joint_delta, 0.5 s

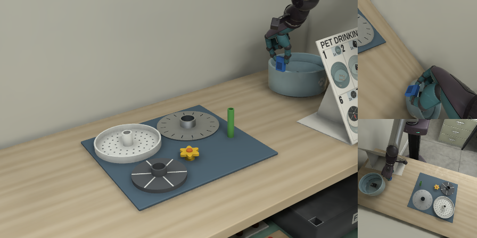R joints -10 49 -16 84 -6 14 5, 683 -46 167, -6 -24 -97, 100 -3 -5, 16, tips 15 24 124, 16 65 125, 7 45 63, -10 42 56, -22 42 50. Torso joints 781. Base. Camera -147 1007 636, 71 -54 -45, -63 -78 -5

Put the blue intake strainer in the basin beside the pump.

R728568632346495550342485t501518496i502483495m500500500r500500500l500500500 B500500500
